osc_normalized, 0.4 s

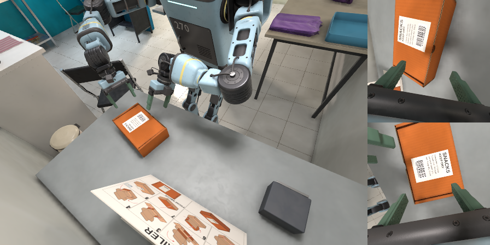R 537 -38 168, 4 33 -94, 100 -7 1, 90. L 448 86 132, 55 -3 -83, -83 6 -55, 90. Base. Camera 699 587 700, -37 -47 -80, -69 72 -11

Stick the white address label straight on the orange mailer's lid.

done
